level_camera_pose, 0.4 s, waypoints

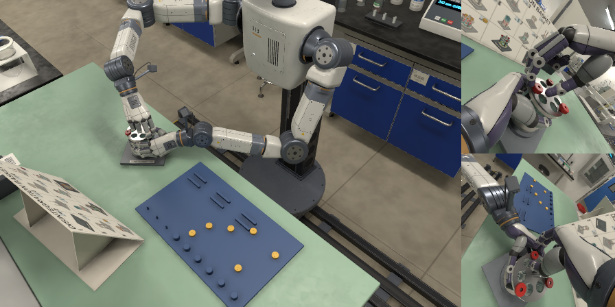R -332 879 923, 0 100 0, 47 0 -88, 27, tips 15 26 124, 24 68 125, 6 68 126, -10 41 66, -21 39 60. L -365 930 945, -80 19 56, 57 0 82, 77, tips 15 -1 125, 21 -93 126, 4 -94 126, -13 -94 122, -27 -89 109. Base. Camera 1008, -4 74 67, 100 6 0
R417720481500600500547500412027t500500500i500500500m500500500r500500500l500500500 L409732486420519556557500582077t500500500i500500500m500500500r500500500l500500500 B500500500

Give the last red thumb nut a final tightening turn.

R417721480500600500547500412027i500501500 L409732486420519556557500582062t502481500i499511501m499506500r500503500l500499500
